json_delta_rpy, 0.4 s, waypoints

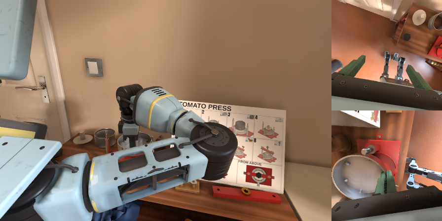R 412 -318 115, 0 -1 -100, -98 -20 0, 3. L 388 190 351, 0 0 -100, 0 -100 0, 110. Base. Camera -105 -489 484, 93 10 -36, 12 -99 4

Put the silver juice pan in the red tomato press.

{"right": {"position": {"x": -1.4, "y": -4.2, "z": -44.7}, "rotation": {"roll": -0.1, "pitch": -0.3, "yaw": 13.6}, "grip": 0.00}, "left": {"position": {"x": 0.1, "y": 0.4, "z": -0.3}}}
